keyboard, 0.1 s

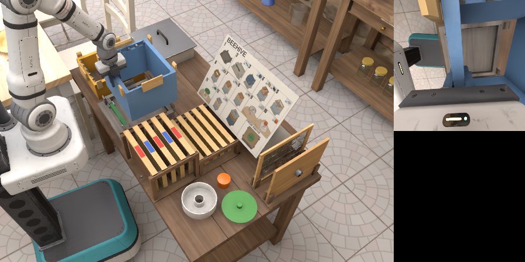R -339 1058 1074, 1 100 1, 84 -2 55, 19. Base. Camera 1288, 0 79 61, 100 0 0

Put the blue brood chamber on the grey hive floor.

> a4 f1 s5 x11
